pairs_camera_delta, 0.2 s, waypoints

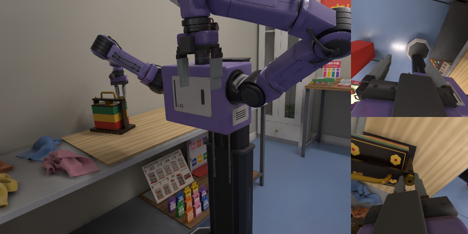R -324 -124 1513, 8 96 28, 100 -7 -5, 27. L 60 -86 638, 8 96 28, -69 -15 70, 94. Base. Camera 510, -8 -96 -28

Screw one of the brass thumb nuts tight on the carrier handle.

R: position x=+0 y=+0 z=+0 rotation rx=+2.1 ry=+26.3 rz=+7.7 grip=-27 | L: position x=+0 y=+0 z=+0 | base forward=+0 left=+0 turn_left=+0.0
